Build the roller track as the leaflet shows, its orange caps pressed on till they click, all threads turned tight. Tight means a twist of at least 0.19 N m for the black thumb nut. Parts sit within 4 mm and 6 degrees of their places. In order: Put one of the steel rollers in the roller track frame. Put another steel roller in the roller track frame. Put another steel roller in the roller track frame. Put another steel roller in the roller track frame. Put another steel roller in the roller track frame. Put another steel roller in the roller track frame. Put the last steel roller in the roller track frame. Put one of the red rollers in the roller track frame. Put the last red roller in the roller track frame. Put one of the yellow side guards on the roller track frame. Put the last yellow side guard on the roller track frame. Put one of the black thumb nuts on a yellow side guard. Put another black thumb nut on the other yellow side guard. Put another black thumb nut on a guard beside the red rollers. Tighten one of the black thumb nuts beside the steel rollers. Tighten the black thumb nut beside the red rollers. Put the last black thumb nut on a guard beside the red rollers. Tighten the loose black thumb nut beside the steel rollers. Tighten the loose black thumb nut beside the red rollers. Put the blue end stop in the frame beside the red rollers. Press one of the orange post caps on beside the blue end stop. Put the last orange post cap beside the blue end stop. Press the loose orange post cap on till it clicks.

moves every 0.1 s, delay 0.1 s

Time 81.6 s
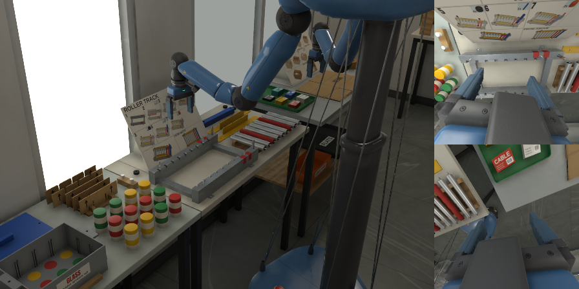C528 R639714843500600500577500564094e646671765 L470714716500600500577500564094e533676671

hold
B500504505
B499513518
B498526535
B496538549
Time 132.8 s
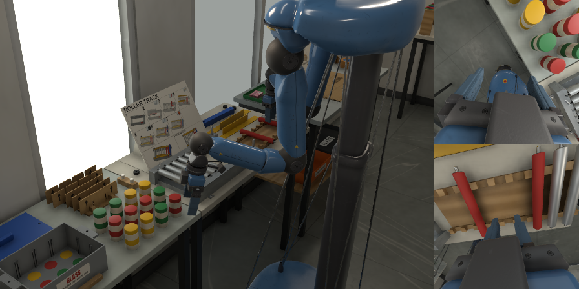C528 R580751789500600500560500580033e603700715 L483738586483599497484500599094e569702601

R535500547
R529500538
R521500527
R511499515
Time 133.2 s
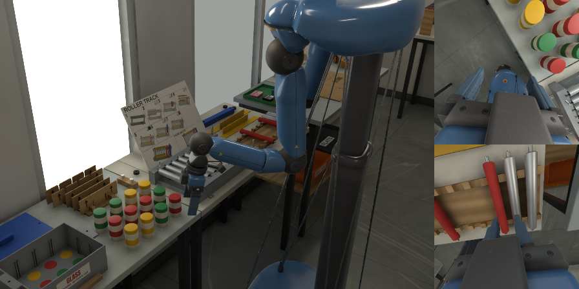C528 R594752807500600500560500580033e605695729 L483738586483599497484500599094e569702601

hold
hold
hold
R501511499
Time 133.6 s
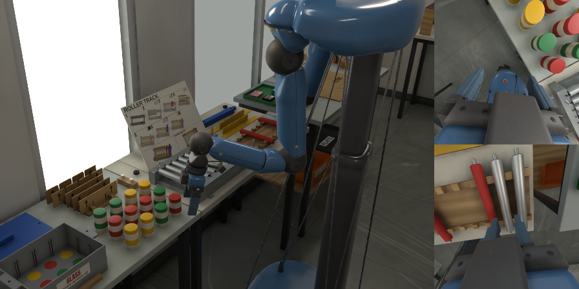C528 R596751809500600500560500580033e605695729 L483738586483599497484500599094e569702601

R502522499
R501528499
R500529499
R500525499
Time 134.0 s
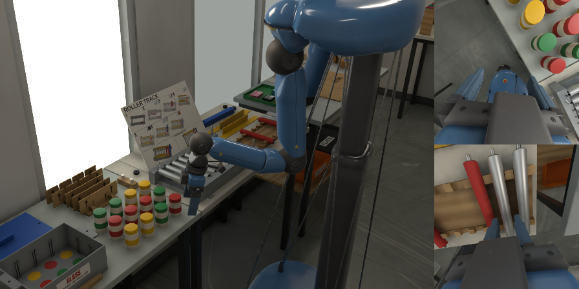C528 R597761808500600500560500580033e605695729 L483738586483599497484500599094e569702601

R500518499
R500509500
hold
R501500500
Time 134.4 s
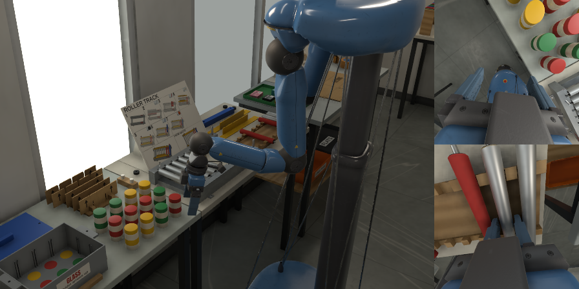C528 R596768808500600500560500580033e605694730 L483738586483599497484500599094e569702601

R501500500500500501467
R500500500
hold
hold
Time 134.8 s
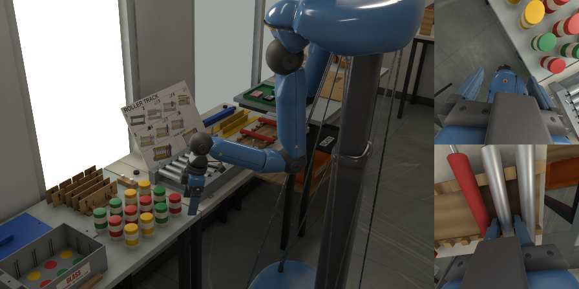C528 R597768808499600500560500580025e605694730 L483738586483599497484500599094e569702601

hold
hold
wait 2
R498484497
R494468492
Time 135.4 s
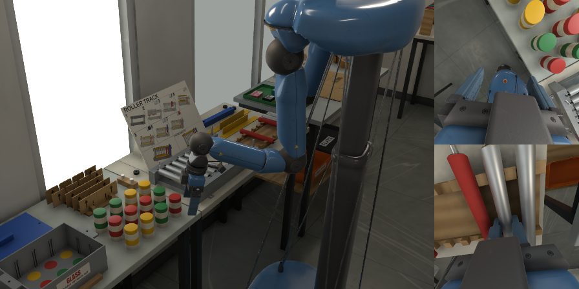C528 R596765808500600500560500580024e605695729 L483738586483599497484500599094e569702601

R485459481
R477458469
R469465460
R464475454
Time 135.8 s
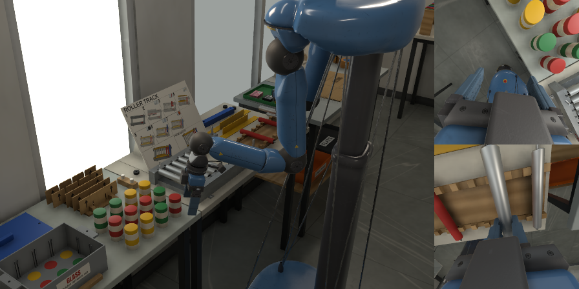C528 R586748796500600501560499580024e603699718 L483738586483599497484500599094e569702601

R462484451
R461489451
R461494450
R461497449
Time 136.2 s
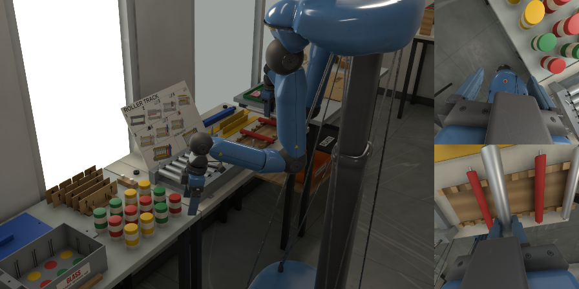C528 R569743775500600501560499580024e603702705 L483738586483599497484500599094e569702601

R460498449
R460499449
R460500449
R460500449499500500500
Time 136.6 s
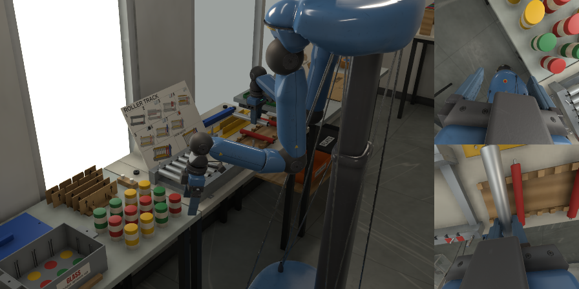C528 R551743753500600501560499580024e604703697 L483738586483599497484500599094e569702601

R460500449
R460500449
R460501449
R460502450
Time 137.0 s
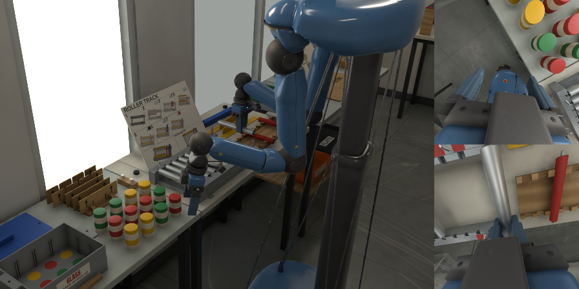C528 R532743732501600501560499580024e601702696 L483738586483599497484500599094e569702601

R459504450
R459507450
R461511450
R464516453
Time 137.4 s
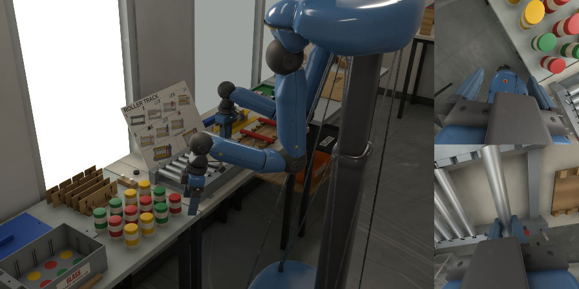C528 R514746711501600500560499580024e591701695 L483738586483599497484500599094e569702601

R473520466
R484521480
R493514491
R498505497
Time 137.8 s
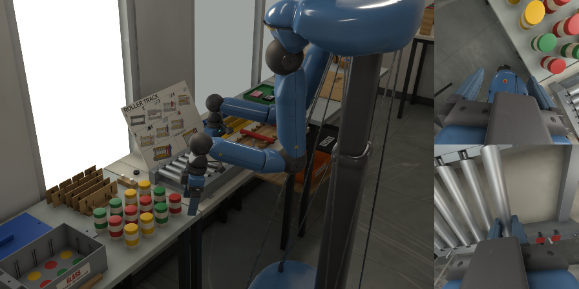C528 R506754701500600500560500580024e586700694 L483738586483599497484500599094e569702601

hold
hold
R500508500
R500516500501499500500
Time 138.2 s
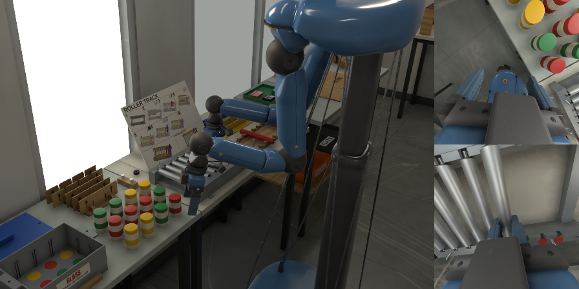C528 R506756701500600500560500580024e585700694 L483738586483599497484500599094e569702601

R500516500
R500512500
R501506500
hold
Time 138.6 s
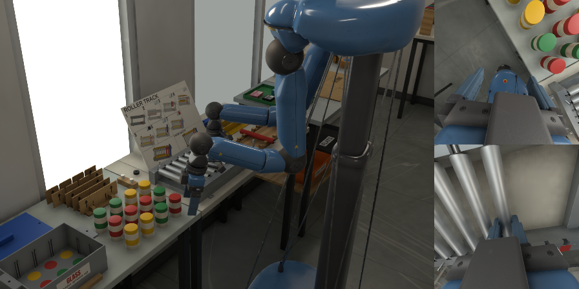C528 R506761701500600501560500580024e586700694 L483738586483599497484500599094e569702601

hold
R500500500500500500510
R500500500500500500509
hold
hold
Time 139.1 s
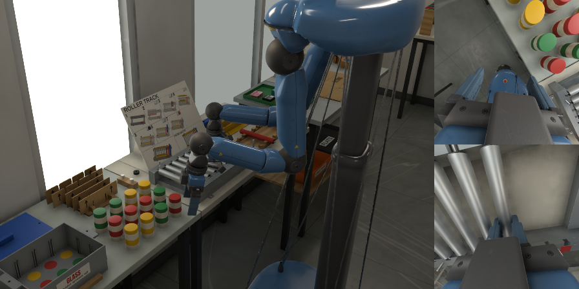C528 R506761701500600500559500580033e586700694 L483738586483599497484500599094e569702601

hold
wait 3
R501486501
R503474505
R513474517
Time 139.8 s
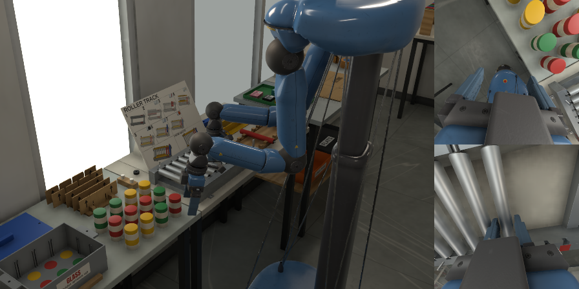C528 R506757701500600501559500580033e586700694 L483738586483599497484500599094e569702601

R524482530
R531491541
R535497547
R537500549
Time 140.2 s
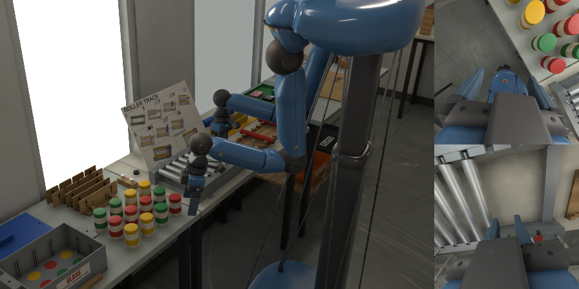C528 R518751715500600500559500580033e596702696 L483738586483599497484500599094e569702601

R537501548
R537501548
R537500548
R536500549
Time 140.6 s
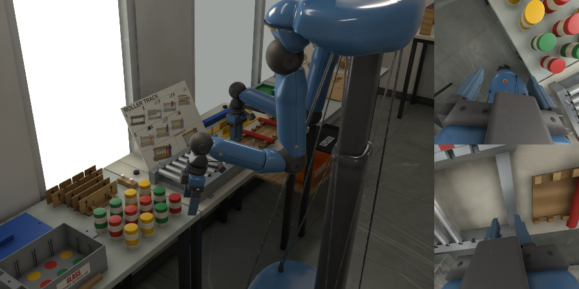C528 R535751736500600500559500580033e604703695 L483738586483599497484500599094e569702601

R536501549
R537501549
R537500549
R536500549
